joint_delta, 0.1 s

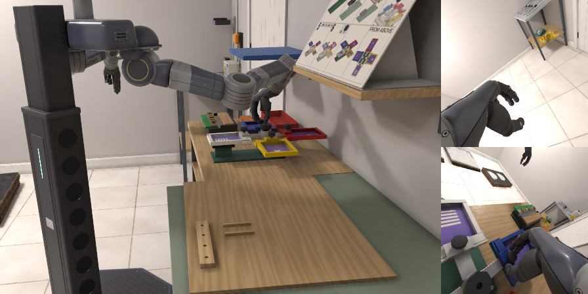R joints 52 77 -73 56 106 -88 -77, 548 -312 114, 0 0 -100, 18 98 0, 29, tips 15 24 125, 23 68 126, 6 68 126, -10 40 66, -21 39 60. L joints 78 72 -72 97 40 -93 61, 467 493 154, -1 0 -100, -58 -82 1, 34, tips 15 -22 124, 24 -71 125, 6 -71 125, -10 -41 66, -21 -39 60. Torso joints 535. Base. Camera -732 -1259 517, 71 64 -31, 67 -75 -2

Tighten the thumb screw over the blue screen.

R501496499501497503499491t500505500i500493500m500494500r500500500l500500500 L500500500500500500500501t499501500i500500500m500500500r500500499l500500500
